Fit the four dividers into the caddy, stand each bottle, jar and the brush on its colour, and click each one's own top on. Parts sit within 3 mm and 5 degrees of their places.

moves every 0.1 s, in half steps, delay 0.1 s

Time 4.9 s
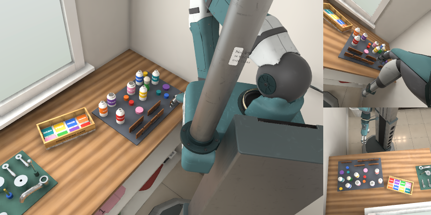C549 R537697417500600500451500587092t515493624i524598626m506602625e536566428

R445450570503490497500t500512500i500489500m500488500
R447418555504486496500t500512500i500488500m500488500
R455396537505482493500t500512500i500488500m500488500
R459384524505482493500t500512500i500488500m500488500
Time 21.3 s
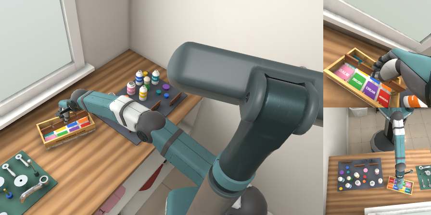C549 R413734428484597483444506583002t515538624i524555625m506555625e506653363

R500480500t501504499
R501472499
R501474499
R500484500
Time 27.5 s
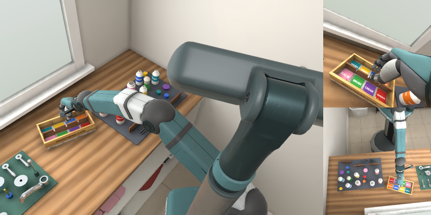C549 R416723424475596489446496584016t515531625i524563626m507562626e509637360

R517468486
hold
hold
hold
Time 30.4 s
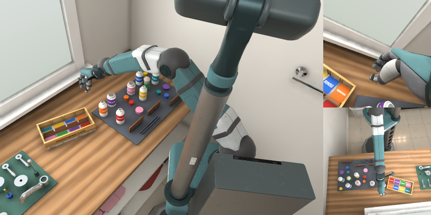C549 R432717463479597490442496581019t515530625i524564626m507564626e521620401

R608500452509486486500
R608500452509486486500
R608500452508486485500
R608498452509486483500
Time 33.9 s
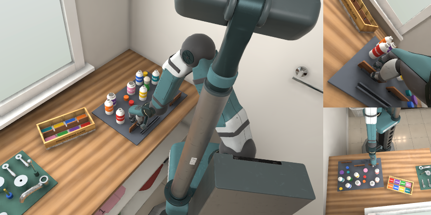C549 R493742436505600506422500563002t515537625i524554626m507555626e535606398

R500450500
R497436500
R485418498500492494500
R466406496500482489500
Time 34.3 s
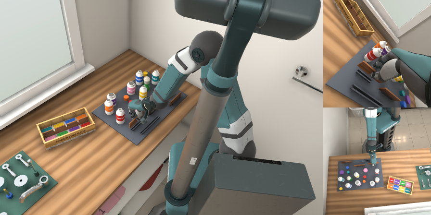C549 R492731436505600506422500563002t515537625i524554626m507555626e540600393

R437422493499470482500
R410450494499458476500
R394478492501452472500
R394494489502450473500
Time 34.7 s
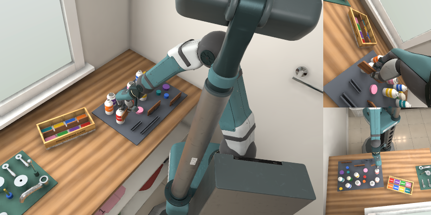C549 R479717436517598509410512542002t515537625i524554626m507555626e543595385

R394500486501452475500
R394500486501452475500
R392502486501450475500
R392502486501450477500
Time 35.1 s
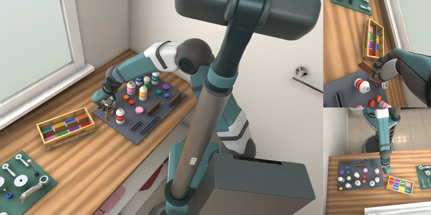C549 R458717434531593519405530510002t515537625i524554626m507555626e530603387

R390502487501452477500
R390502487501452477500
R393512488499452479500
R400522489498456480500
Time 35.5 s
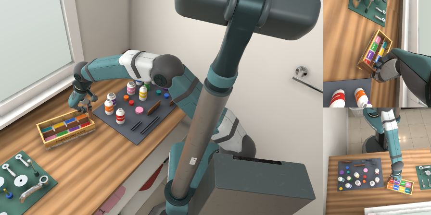C549 R436717432538587531414546477002t515537625i524554626m507555626e514619389

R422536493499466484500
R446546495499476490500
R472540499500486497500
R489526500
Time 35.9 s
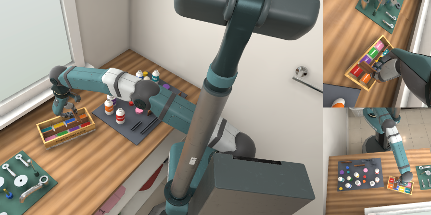C549 R421726431540583538427554458002t515537625i524554626m507555626e500647390

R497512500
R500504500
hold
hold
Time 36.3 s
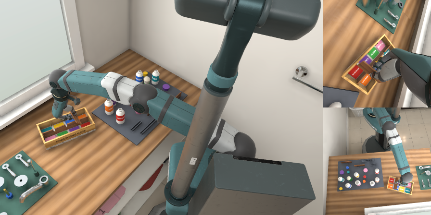C549 R421728431539584539427554458002t515537625i524554626m507555626e499651391

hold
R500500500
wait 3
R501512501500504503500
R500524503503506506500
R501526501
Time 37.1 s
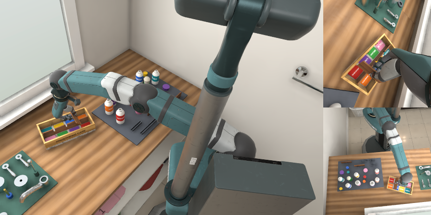C549 R421730431538584539425553459002t515537625i524554626m507555626e499651391

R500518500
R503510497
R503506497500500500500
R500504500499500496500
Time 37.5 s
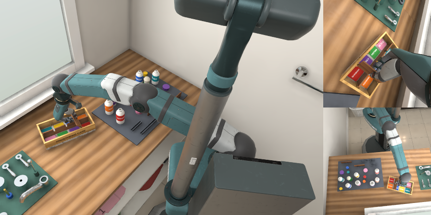C549 R421733431537584539424552460002t515537625i524554626m507555626e499651391

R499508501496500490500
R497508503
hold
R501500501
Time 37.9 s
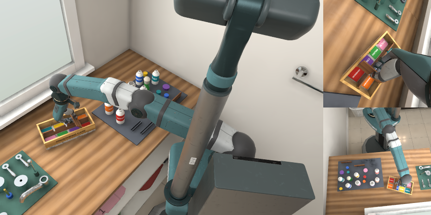C549 R420735431541583537427554459002t515537625i524554626m507555626e498659391

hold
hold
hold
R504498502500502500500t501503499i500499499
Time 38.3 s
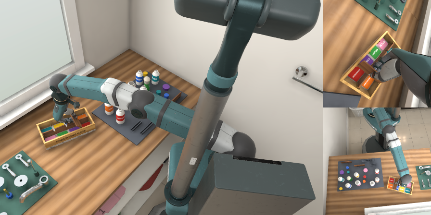C549 R421735431541583537427554459002t515537625i524554626m507555626e498659391

R506498503t500501500i500499500m500499500
R507496505t500499500i500501500m500501500
R510498505t500497500i500503500m500504500
R511496506500502500500t500495500i500505500m500506500
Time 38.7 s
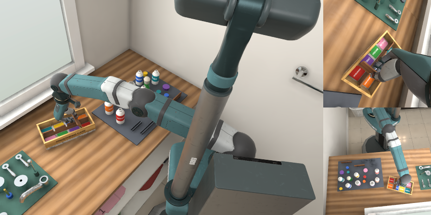C549 R422734432541583537426554460004t515536625i524555626m507555626e499657391

R511496506t500493500i500509500m500507500
R507496505t500496500i500507500
R506498503i500504500
R504498502t500501500m499500500
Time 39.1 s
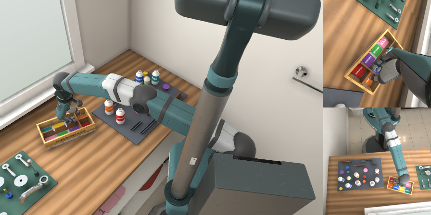C549 R423734433542583536426554460017t515530625i524563626m507563626e499654392

R506500503500502500500i500499500
R506500503
hold
hold
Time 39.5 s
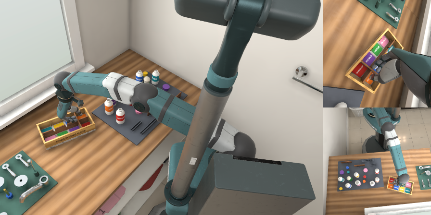C549 R424734433542583536426554461016t515531625i524562626m506562626e500652392

hold
hold
R500500500
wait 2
R508472503500502500500
R520446506500506503500t500498500i500502500m500502500
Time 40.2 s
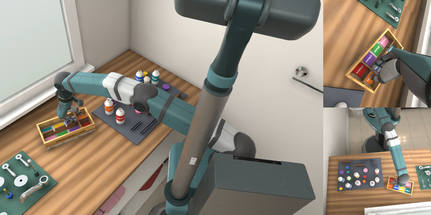C549 R424733433542583536426554461016t515531625i524562626m506562626e500652392

R549438517504516510500
R580452527505524514500
R605468536505532517500
R616486540505536520500
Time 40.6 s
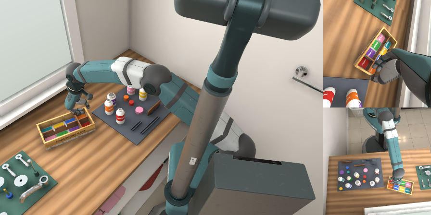C549 R436723438540586533417549472019t515530625i524564626m506564626e507632393

R620498541506540521500
R623502541506540521500
R624502543505542520500
R624504543505542520500
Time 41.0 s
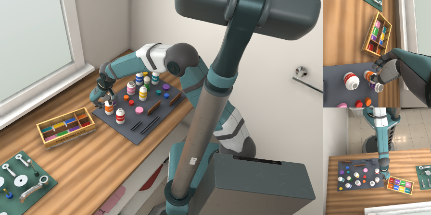C549 R460722446535590527407536500020t515529625i524564626m506564626e524612394

R626504544506542521500
R626504544509542522500
R626502544509544522500
R623504544509544522500
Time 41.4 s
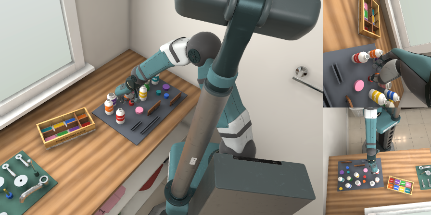C549 R485723454527594522407520530020t515529625i524564626m506564626e538602394

R619512543508544520500
R613522540509540519500
R591536533508532514500
R567548525507524510500
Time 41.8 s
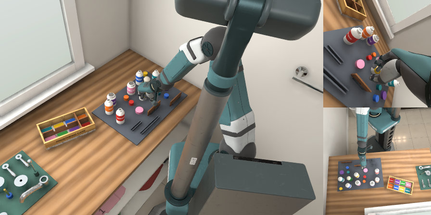C549 R507726461519596521418504557020t515529625i524564626m506564626e548598397

R539546516503514506500
R518534508501506501500
R506518503
R504508502
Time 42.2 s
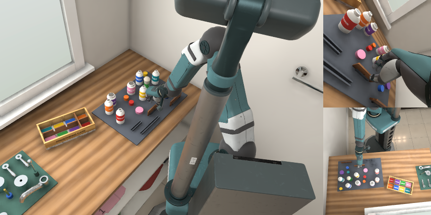C549 R514734464517596521423500564020t515529625i524564626m506564626e548603404

R501504501
hold
R500500500
hold
hold
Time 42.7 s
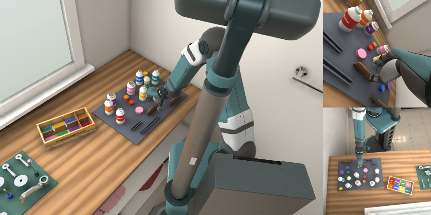C549 R514735464518596521423500564020t515529625i524564626m506564626e548603405

hold
R500514500
R500530500t501507500i500494500m500494500
R499538501
R499534501t500507500i500493500m500494500
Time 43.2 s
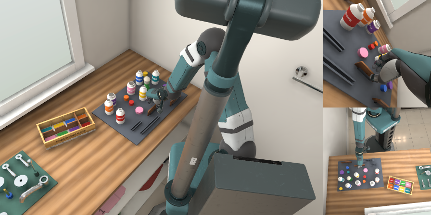C549 R514740464518596521423500564011t515534625i524560626m506560626e546607408

R500522500t500507499i500493499m500494499
Rt500506499i500493499m500494499
Rt500506500i500494500m500495500
Rt500503499i499499500m500500499
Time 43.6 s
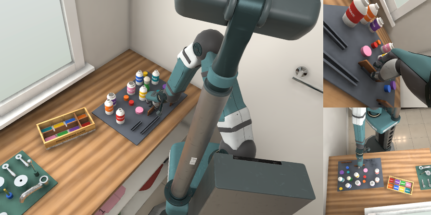C549 R514742464518596521423500564002t515538625i525554626m506555625e545609410

hold
Rm500500499
hold
hold
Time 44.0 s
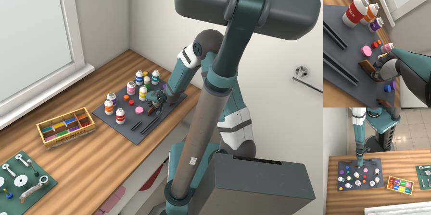C549 R514742464518596521423500564002t515538625i524555626m506556625e545609410

hold
R500484500
R500466500
R501448499
R499434499
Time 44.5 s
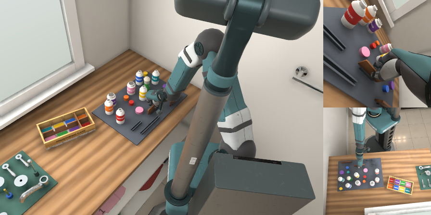C549 R514739464518596521423500564002t515538625i524555626m506556625e546606408

R482416492500494497500
R461406484500484494500
R429422473499474490500
R404450464499464487500
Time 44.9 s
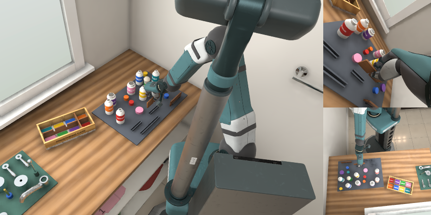C549 R510723463518596522420501560002t515538625i524555626m506556625e551597396

R386478456498458486500
R380494450499458484500
R379500449499458484500
R379502449501458486500
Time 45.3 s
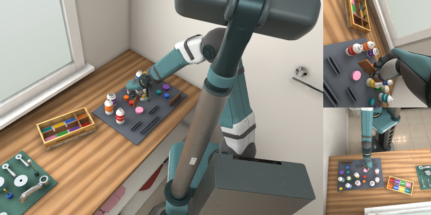C549 R489716455521594527407511536002t515538625i524555626m506556625e545596391

R377502447501458486500
R377502447502460487500
R379502449502462487500
R379502449502462487500
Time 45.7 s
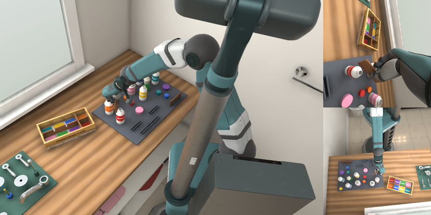C549 R465716446522592534402521508002t515538625i524555626m506556625e534602389

R380502447502462487500
R380500447503464489500
R382500449503464489500
R383504450503466489500
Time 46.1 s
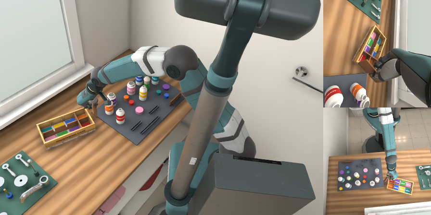C549 R441717436521589541406530482002t515538625i524555626m506556625e520611388

R390512452503468489500
R400520457503472492500
R419534466503478494500
R444546475502484496500
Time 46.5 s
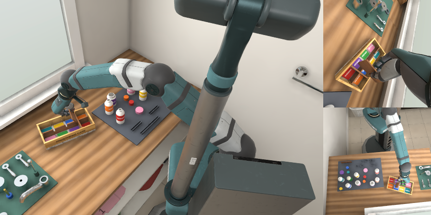C549 R418719427518586547416538462002t515538625i524555626m506556625e507627385

R471542486
R487530495500496500500
R497514500
hold
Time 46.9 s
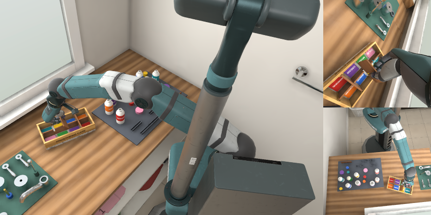C549 R410727424517586549420541457002t515538625i524555626m506556625e501639385

R500502500
hold
hold
hold
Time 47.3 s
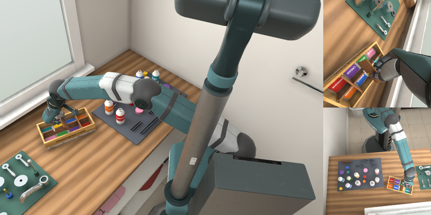C549 R410728424517586549420541456002t515538625i524555626m506556625e500640385

hold
R500512500500498500500
R499524499
R500526500500498500500
R500518500
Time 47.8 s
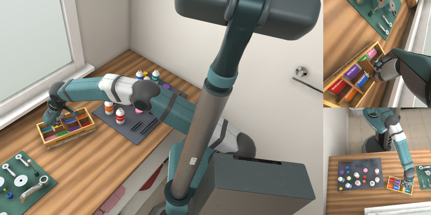C549 R410731424517585549420541456002t515538625i524555626m506556625e500641385

R504512499
R503506497
R497504500497500494500
R496506501496500487500
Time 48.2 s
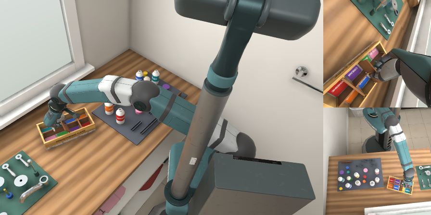C549 R410733424517585549420541456002t515538625i524555626m506556625e500642385

R497506503496500490500
R500504503
hold
hold
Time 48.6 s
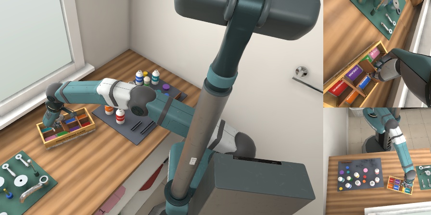C549 R410734424521585548423545455002t515538625i524555626m506556625e498649386

hold
hold
R504500502t501502499
R506498503t500501500i500499500m500499500
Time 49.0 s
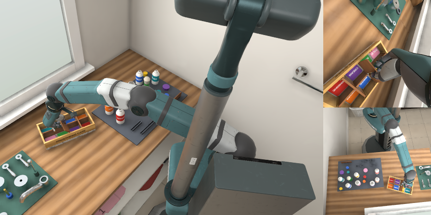C549 R410734424521585548423545455002t515538625i524555626m506556625e498649386

R507496505499502499500t500499500i500501500m500501500
R508496506t500497500i500503500m500504500
R508498506t500495500i500505500m500506500
R508496506t500493500i500508499
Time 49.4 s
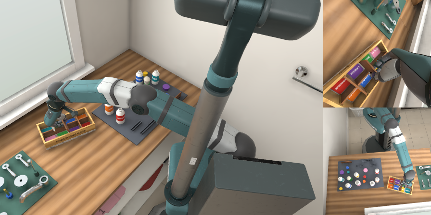C549 R411734425522585547423545455006t515536625i524557626m506558625e498648386

R508498503t500495500i500505500
R506500503500502500500t500498500i500503500
R506500503
Ri500499500
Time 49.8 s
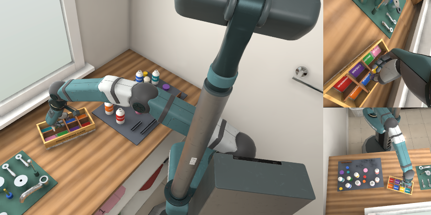C549 R412734426523585547422545456017t515531625i524563626m506562626e499646386

hold
hold
hold
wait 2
R514476506501502501500
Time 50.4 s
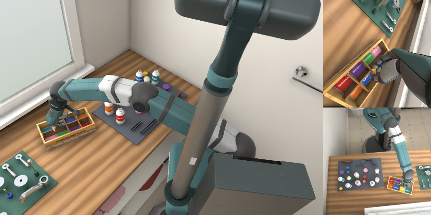C549 R413734426523585547422545456016t515531625i524562626m506562626e499646387

R535454514501506504500t500498500i500502500m500502500
R568450529503512509500
R599466542502518511500
R614484550502522511500
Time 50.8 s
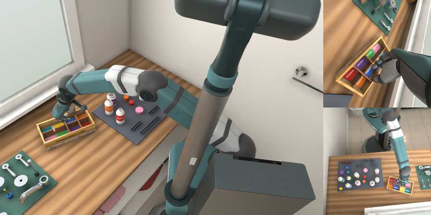C549 R422726430522586547418542461019t515530625i524564626m506564626e504633387

R620494553502524511500
R621500554502524511500
R621500554504526513500
R621500554504526513500
